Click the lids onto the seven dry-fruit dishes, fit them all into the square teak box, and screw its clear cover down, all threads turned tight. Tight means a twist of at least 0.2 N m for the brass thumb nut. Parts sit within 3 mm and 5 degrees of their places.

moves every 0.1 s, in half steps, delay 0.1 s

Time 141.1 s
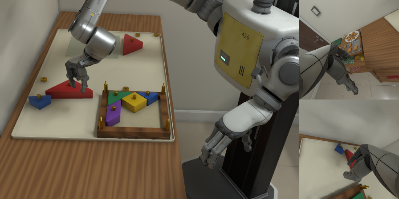C535 R443672508501600501420500560013t515529634i516572636m507547580r489543571e481587570 L554644403500600500590500544103t509510633i525388635m506387635r489387631e666583415

R405504525498476502500
R409506524498478502500
R416512521500478502500
R422516520499480504500
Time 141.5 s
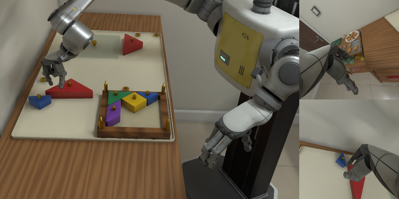C535 R423673513501600501410501544013t515529634i516572636m507547580r489543571e478591577 L554644403500600500590500544103t509510633i525388635m506387635r489387631e666583415

R432526517497482504500
R445534515498486502500
R464536510498490502500
R483532505
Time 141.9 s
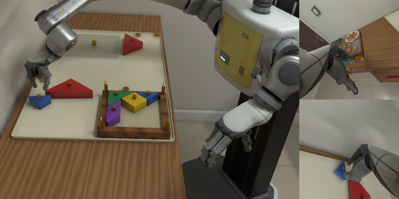C535 R409679516501600501406501533013t515530634i516572636m507547580r489543571e476598579 L554644403500600500590500544103t509510633i525388635m506387635r489387631e666583415

R496520501
R502508502
hold
hold
